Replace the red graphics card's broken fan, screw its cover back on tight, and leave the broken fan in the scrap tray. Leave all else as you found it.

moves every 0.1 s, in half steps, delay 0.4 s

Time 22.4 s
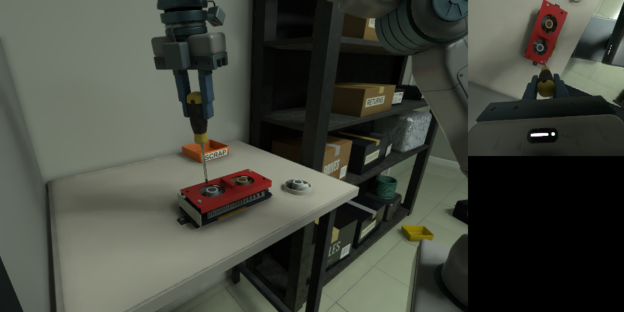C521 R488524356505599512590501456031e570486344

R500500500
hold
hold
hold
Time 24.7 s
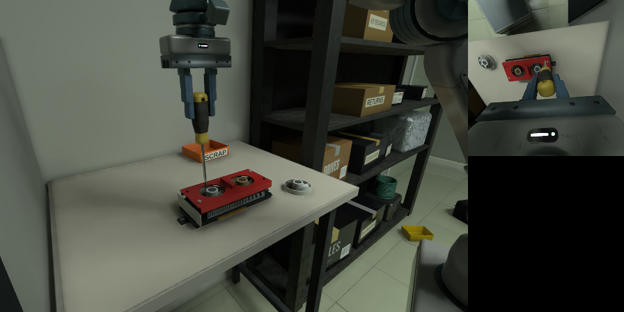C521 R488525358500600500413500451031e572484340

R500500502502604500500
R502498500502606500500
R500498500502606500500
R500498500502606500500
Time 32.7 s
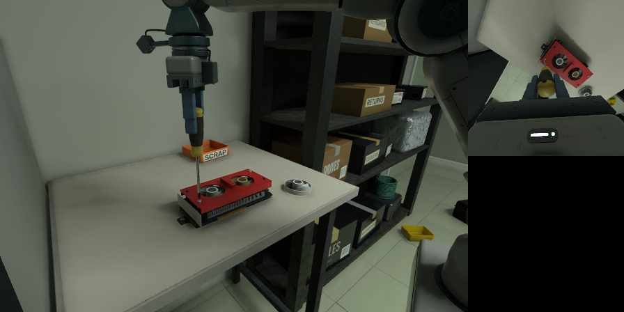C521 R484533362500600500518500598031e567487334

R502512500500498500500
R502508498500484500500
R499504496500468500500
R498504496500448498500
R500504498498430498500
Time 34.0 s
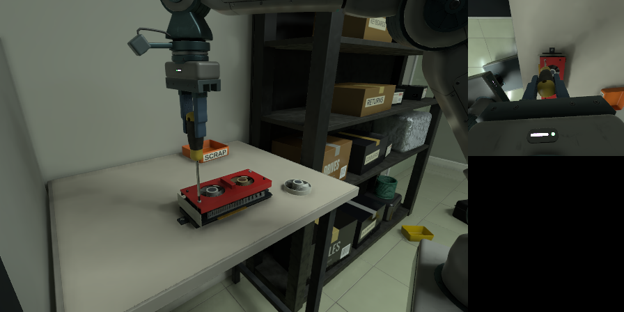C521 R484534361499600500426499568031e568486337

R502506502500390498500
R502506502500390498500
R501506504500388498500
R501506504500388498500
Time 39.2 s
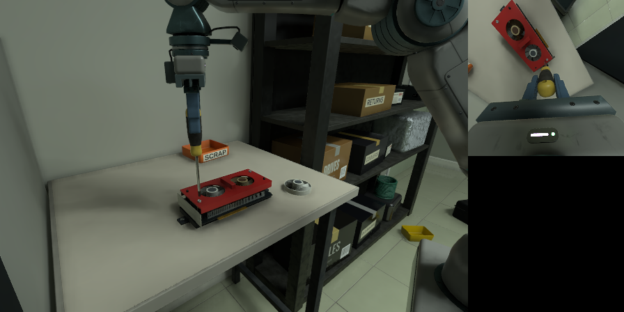C521 R484532362500600500500500400031e570486349

R500498500502612500500
R500500500502612500500
R500500502502612500500
R500500498500612500500
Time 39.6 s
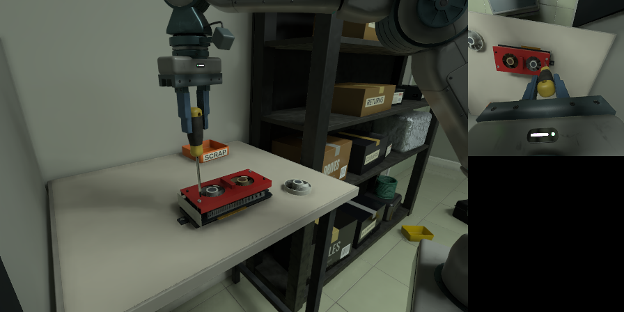C521 R485533362500600500435500424031e570486345

R500498500500612500500
R500498502502612500500
R500498500502612498500
R502498500502614500500
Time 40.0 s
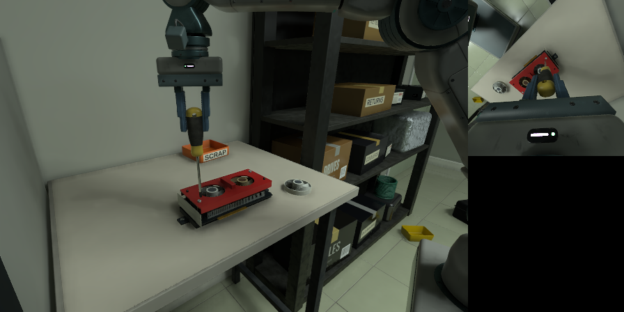C521 R484533362500600500400500505031e569486342

R500498500502614500500
R502498500502610500500e499500492
R500500500502598500500
R500498502502580500500
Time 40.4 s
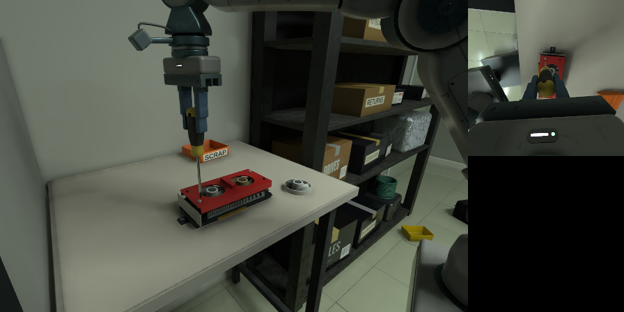C521 R484532362500600500435500576031e568487339

R500498500500548500500
R500500500500518500500
hold
R500498500500500500500
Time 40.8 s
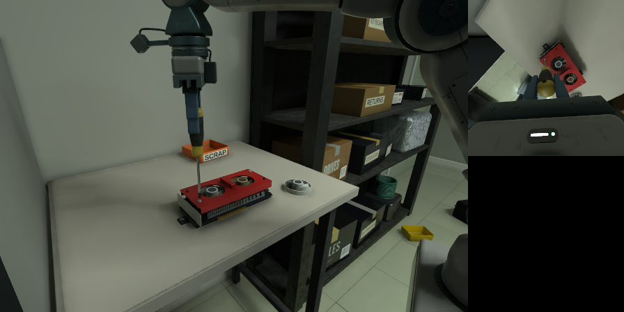C521 R484533362500600500504500600031e568487337

hold
R502502498
R501506496
R500510498
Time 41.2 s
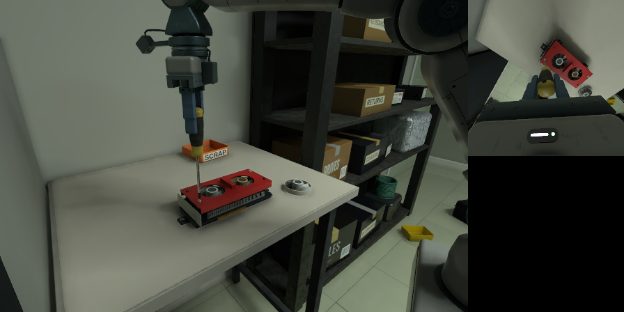C521 R484533362500600500518500598031e567487336

R500512500500498500500
R502508498500484500500
R501506496500468500500
R500506498498448498500
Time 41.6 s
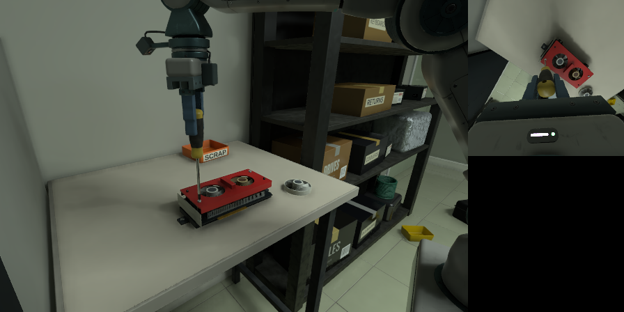C521 R484533362500600500518500598031e567487336

R500506500498430498500
R500506500498410498500
R500506500498396498500
R500506500498390498500
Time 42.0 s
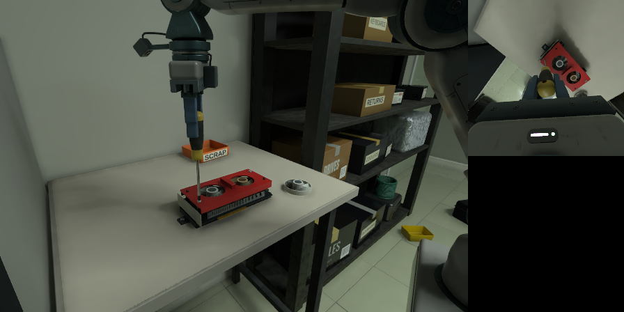C521 R484534361499600501503499600031e568486336

R502506500498390498500
R502506500498390498500
R502506502498388498500
R502506502498388496500
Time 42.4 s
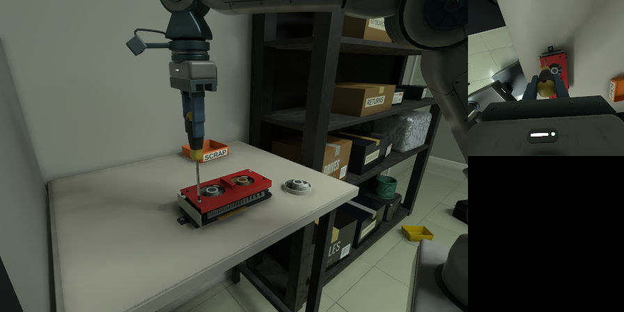C521 R484534361499600501441499581031e569486338

R502506502500388498500
R502506502500390498500
R502506502500390498500
R501506504500388498500
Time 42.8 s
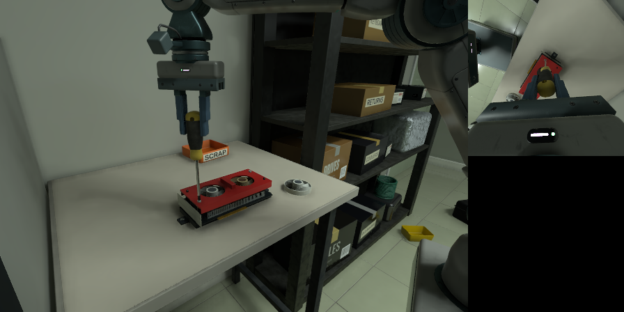C521 R484534361499600500401499515031e570486341

R501506504500388498500
R501506504500390498500
R500506502500390500500
R500506502500388500500
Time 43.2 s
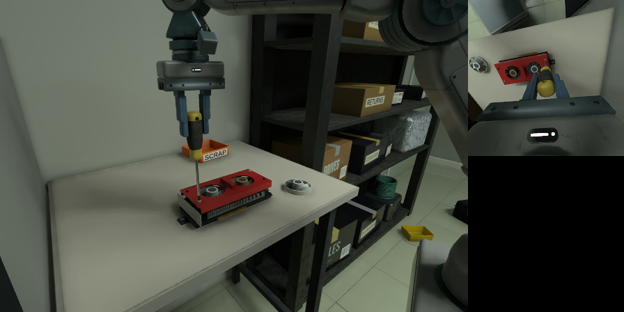C521 R484534361499600500420499440031e570486345

R501506504500388500500
R501506504500388500500
R501506504500388502500
R498506502500390502500
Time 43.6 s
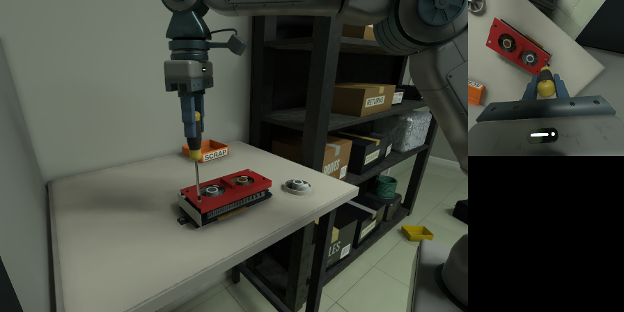C521 R484534361500600499486499401031e571486348

R498506502500390502500
R498506502500388502500
R498506502498388502500
R498506502498388502500
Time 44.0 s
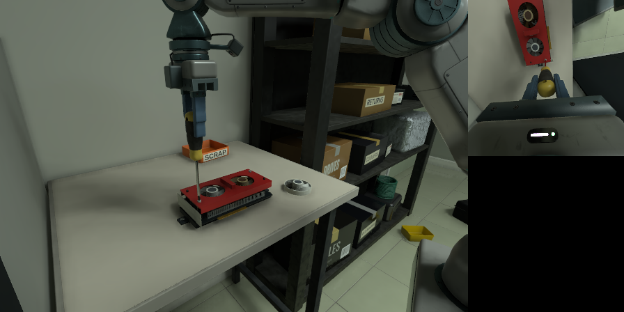C521 R485534361500600499561499421031e571487351

R498506502498390500500
R498506500498390502500
R498506500498388500500
R498506500498388500500
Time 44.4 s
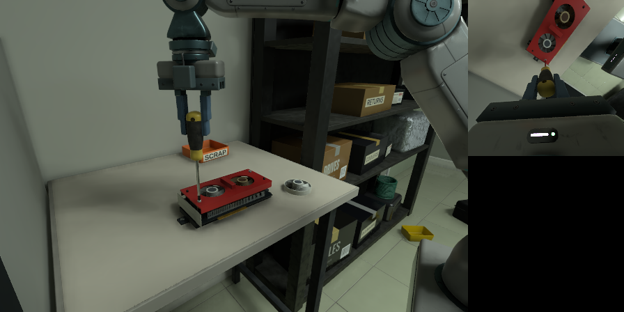C521 R485534361500600500599500488031e571487354

R498506500496390501500
R500506500496402501500
R500506500496416501500
R500506502498436500500
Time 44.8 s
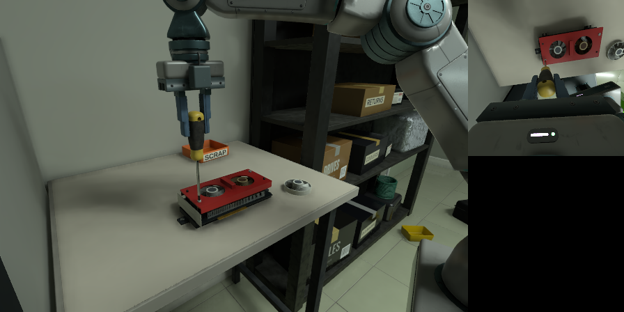C521 R485534361500600501578499562031e571489358

R501506506498454500500
R501506506498474500500
hold
hold
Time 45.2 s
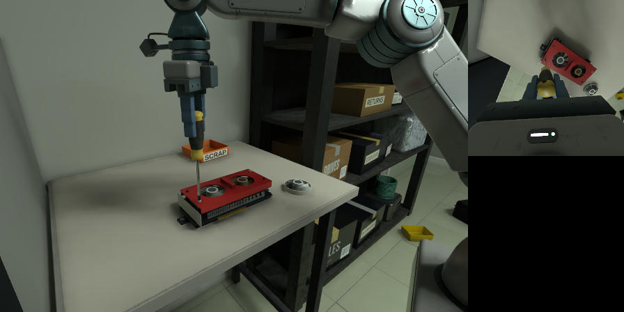C521 R484534361500600501524499597031e571490361

hold
R500496500500502498500
R500488500500506498500
R500486498502518500500
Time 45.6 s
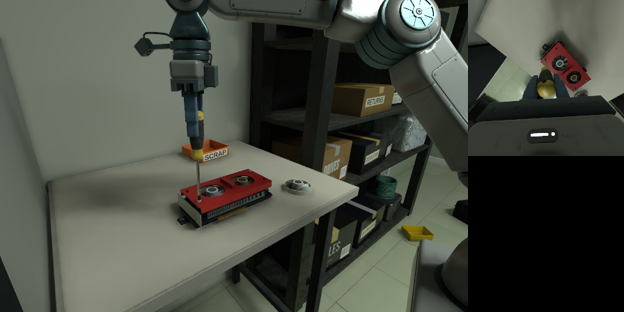C521 R485534362499600500508500600031e572490363

R502490498502532500500
R500496500500552500500
R500498500500570500500
R500498500502590500500
R500498500502604500500
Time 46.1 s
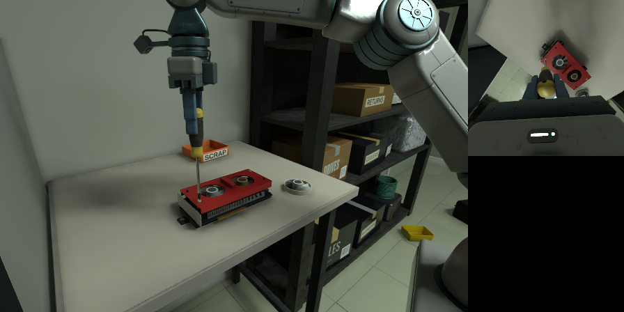C521 R484533362500600500514500599031e571490362

R500498500502610500500
R500498502502612500500
R500500500500612500500
R500500500500612500500
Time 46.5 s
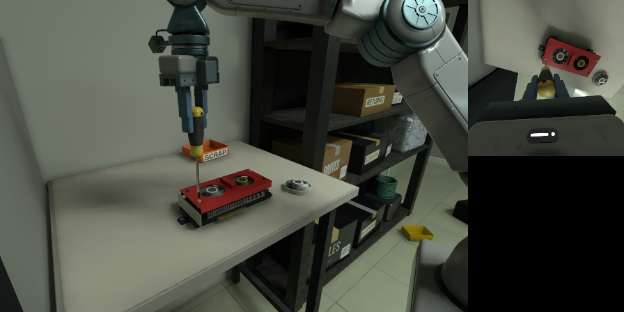C521 R484532362500600500559500581031e571489359

R502498500502612500500
R502498500502612498500
R500500500502612498500
R500500502502612500500
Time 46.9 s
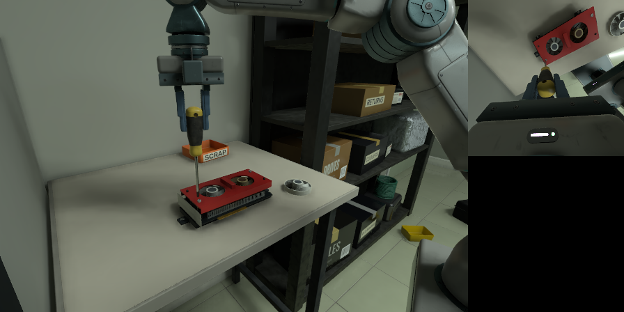C521 R484532362500600500599500514031e571488355

R500498500502612500500
R502498500500612500500
R500500500502612500500
R500500500502612500500
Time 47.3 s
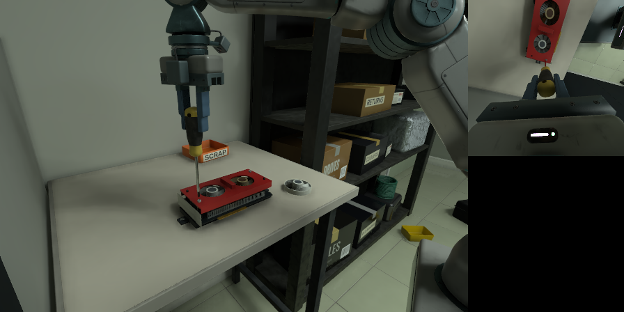C521 R484532362500600500579500438031e570487352

R500498500502612500500
R500498500502612500500e499498492
R502498500502612500500
R500498500500612500500
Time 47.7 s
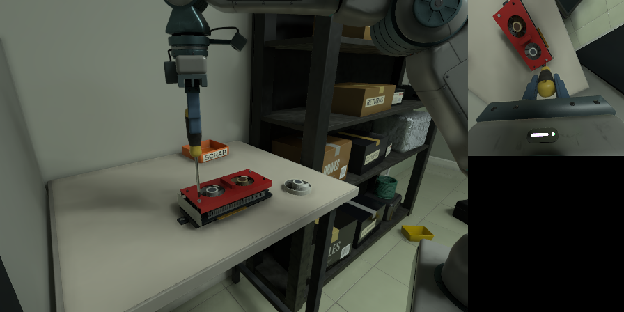C521 R484532362500600500509500400031e570487348

R500500500500612500500
R500500500502612500500
R502498500502612500500
R500498500502612500500
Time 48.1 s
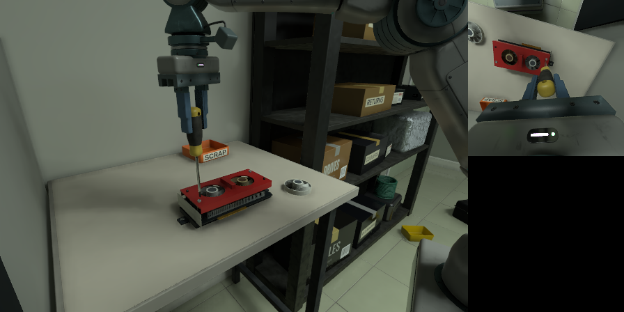C521 R484532362500600500435500424031e570486346

R500498500502612500500
R500500500502612500500
R502498500502612500500
R502498502502612500500
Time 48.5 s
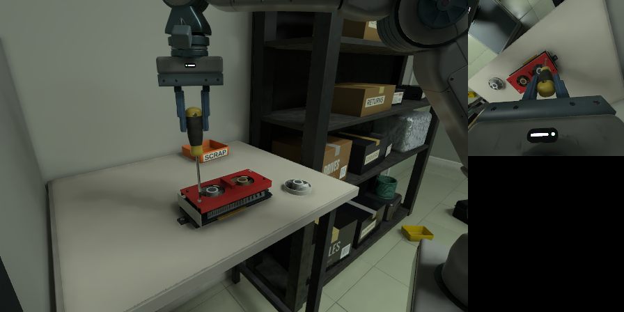C521 R484532362500600500400500495031e569486343

R500500502502612500500
R500500500502610500500
R500498500502600500500
R500498500500582500500
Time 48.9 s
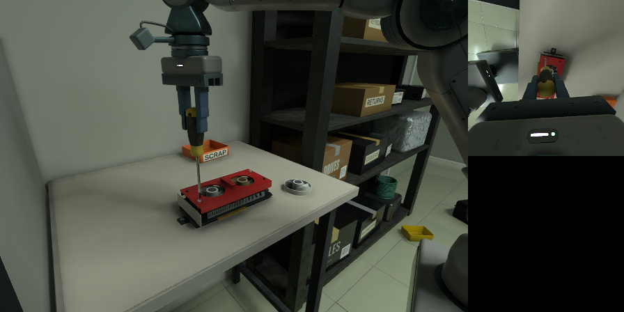C521 R484532362500600500428500569031e568486340

R500498500500548500500
R500498500500518500500
hold
hold
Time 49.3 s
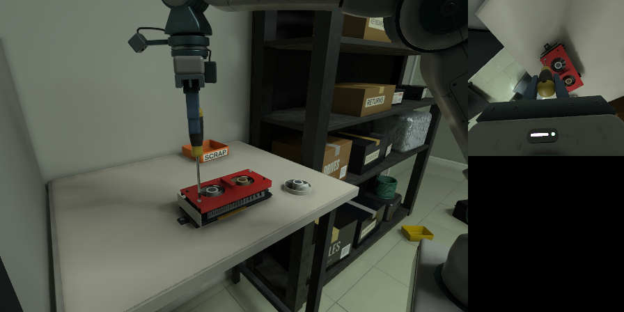C521 R484532362500600500497500600031e567487337

R502504500
R502508502
R500512502
R500512500500498500500
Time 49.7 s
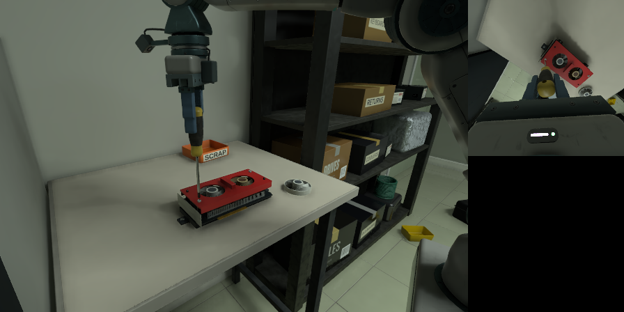C521 R484532362500600500518500598031e567487336

R502508498500486500500
R500508498500468500500
R500508498500446498500
R500508498498430498500
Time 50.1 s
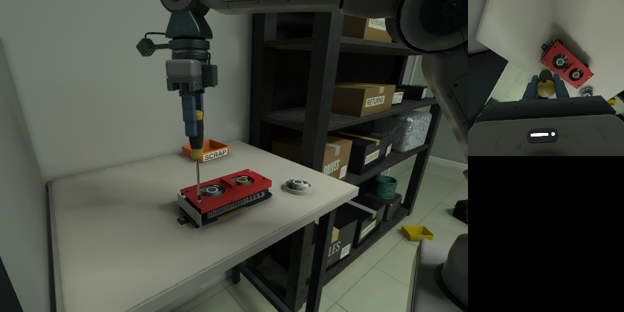C521 R484534362500600500518500598031e567486336

R500508500498412498500
R500508500498396498500
R500508500498390498500
R502508500498390498500
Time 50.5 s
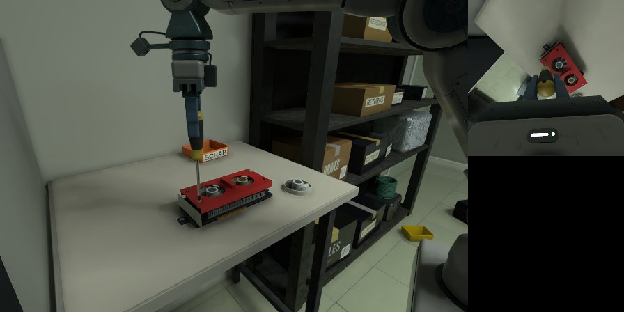C521 R484534361499600501497499600031e568486336

R502508500498388498500
R502508500498388498500
R502508502498388498500
R502508502499388496500
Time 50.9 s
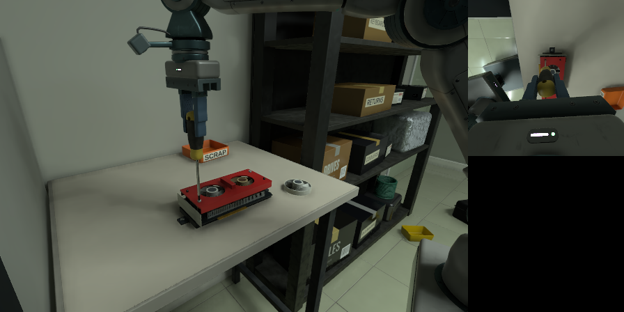C521 R484534361499600501427499568031e569486339

R500508502500388498500
R500508502500390498500
R502508504500390498500
R500508502500388498500
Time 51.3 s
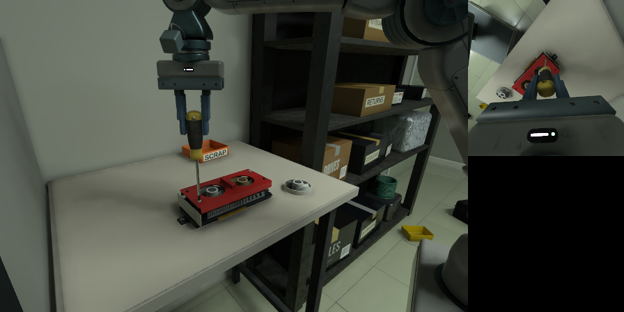C521 R484534361498600500400498495031e570485342

R500508502500388498500
R501508504500390498500
R501508504500390500500
R501508504500388500500
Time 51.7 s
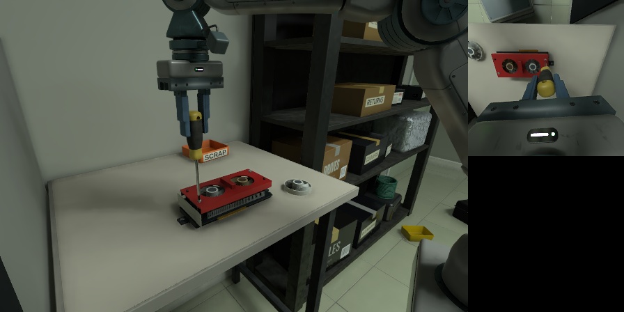C521 R484534361499600499433499426031e570486345

R500508502500388500500
R500508502500388500500
R498508502500388500500
R498508502500390502500
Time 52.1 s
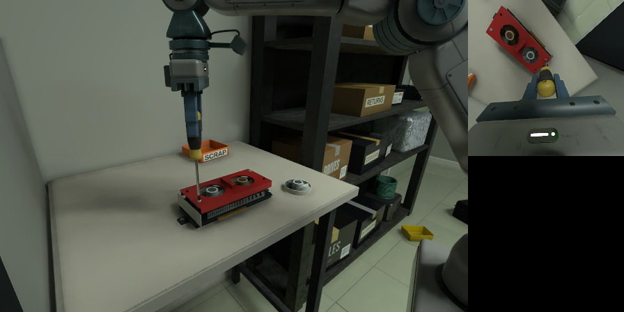C521 R484534361500600499506499400031e571486349

R498508502500390502500
R498508502498388502500
R498508502498388500500
R498508502498388500500
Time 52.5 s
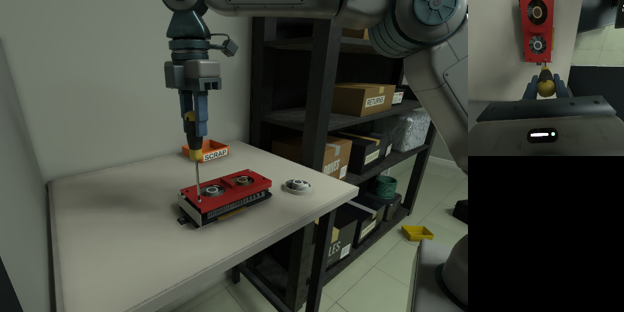C521 R485534361500600500576499435031e571487352

R498506500498388502500
R498506500498388502500
R498506500498390500500
R498506500498392500500
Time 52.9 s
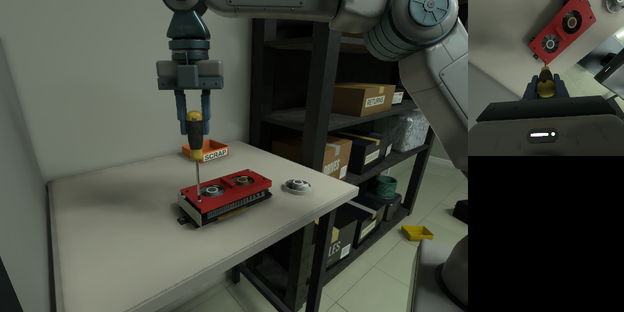C521 R485534361500600500600500508031e571488355

R500506502498402500500
R500506502498416500500e503510524
R500506502498436500500
R501506504498454500500
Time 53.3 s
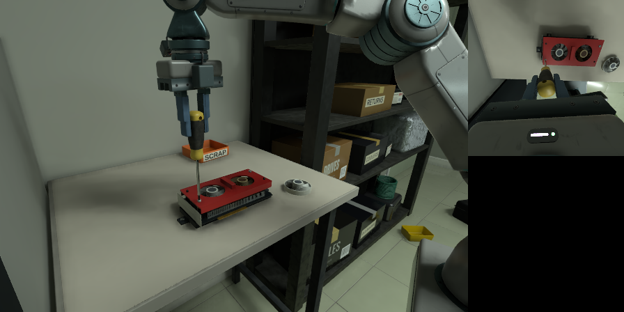C521 R484534361500600501565499576031e571489359

R501506504498474500500
hold
R500506502500498498500
hold
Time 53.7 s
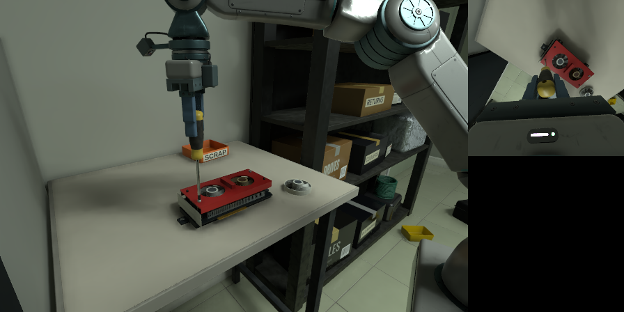C521 R484534361500600501516500599031e571490362

hold
R500498500500502498500
R500490500500506498500
R500488500500518500500
R500490500502532500500
